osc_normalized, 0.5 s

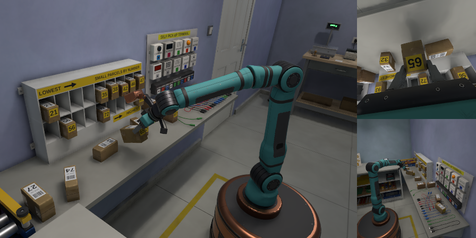R 729 247 146, 60 -21 -78, 33 94 1, 51. Base. Camera 387 1201 728, 15 -88 -46, -97 -21 9

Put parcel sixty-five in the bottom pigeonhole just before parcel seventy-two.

[0.388, 0.213, 0.192, -0.136, -0.376, -0.022, 0.13, 0.000, 0.000, 0.000]
